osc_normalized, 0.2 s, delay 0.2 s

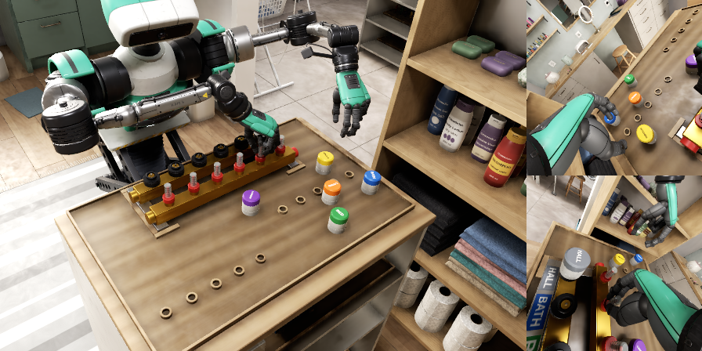R 481 118 962, 1 0 -100, 46 89 0, 6, tips 16 37 123, 23 56 125, 5 59 125, -9 40 62, -21 39 55. L 575 307 1023, 0 -1 -100, -94 33 0, 47, tips 15 -16 124, 24 -78 125, 6 -78 125, -10 -40 66, -21 -39 59. Base. Camera 1216 -487 1707, -57 49 -66, 60 80 6

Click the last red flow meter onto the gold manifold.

[0.001, 0.000, -0.037, 0.000, 0.000, 0.000, 1.00, 0.006, 0.040, -0.025, 0.000, -0.016, -0.007, 0.004, -0.016, -0.012, 0.005, 0.006, -0.008, 0.000, 0.003, -0.007, 0.000, 0.000, 0.000, 0.000, 0.000, 0.000, 0.01, 0.000, 0.000, 0.000, 0.000, 0.000, 0.000, 0.000, 0.000, 0.000, 0.000, 0.000, 0.000, 0.000, 0.000, 0.000, 0.000, 0.000, 0.000]
